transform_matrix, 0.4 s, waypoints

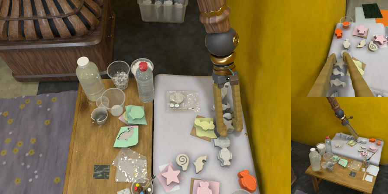R 804 -746 58, 16 -53 -83, -96 -29 0, 33. Camera 562 -1152 958, -5 52 -85, 100 0 -6
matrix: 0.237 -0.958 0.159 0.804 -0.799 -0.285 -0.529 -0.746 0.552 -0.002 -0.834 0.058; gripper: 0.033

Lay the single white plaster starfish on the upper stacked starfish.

matrix: 0.236 -0.959 0.156 0.804 -0.801 -0.283 -0.527 -0.746 0.550 0.000 -0.835 0.058; gripper: 0.052
